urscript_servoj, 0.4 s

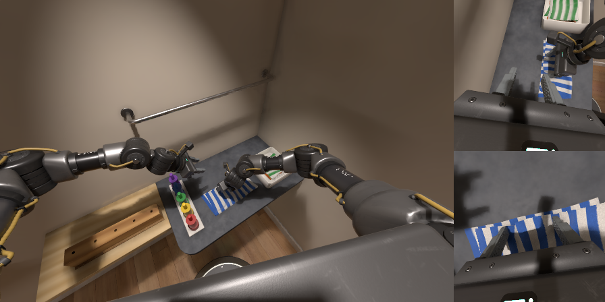R joints 58 20 -99 84 -41 -41 114, 531 -87 17, 38 16 -91, 39 -92 0, 88. L joints 76 28 -99 104 -34 -24 77, 551 27 206, 35 -55 -75, -92 -35 -18, 49. Torso joints 880. Base. Head -11 49. Camera 126 -16 773, 65 -13 -75, -20 -98 0
servoj([1.0107, 0.3434, -1.7282, 1.4742, -0.7191, -0.7129, 1.9896]) # right
rq_move(51) # right
servoj([1.3247, 0.4934, -1.7341, 1.8192, -0.5995, -0.4122, 1.3413]) # left
rq_move(141) # left
set_torso([0.880])
set_base([0.000, 0.000, 0.0000])
set_head([-0.1993, 0.8512])

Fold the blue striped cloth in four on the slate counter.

servoj([1.0225, 0.3587, -1.7054, 1.5266, -0.7821, -0.7302, 2.0301]) # right
rq_move(58) # right
servoj([1.3253, 0.4931, -1.7340, 1.8213, -0.6006, -0.4141, 1.3430]) # left
set_base([0.000, 0.000, 0.0001])
